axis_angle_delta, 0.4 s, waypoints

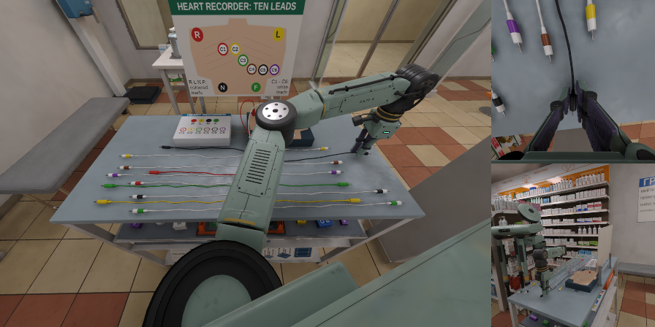R 475 -569 916, 0 -1 -100, 88 -47 1, 11. Base. Camera 228 -28 1345, 60 -23 -76, -36 -93 0

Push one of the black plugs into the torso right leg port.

position: 2.1 4.1 7.4; rotation: 0.18 -0.80 -0.56 15.3; gripper: 0.0
base: 0.0 0.0 0.0
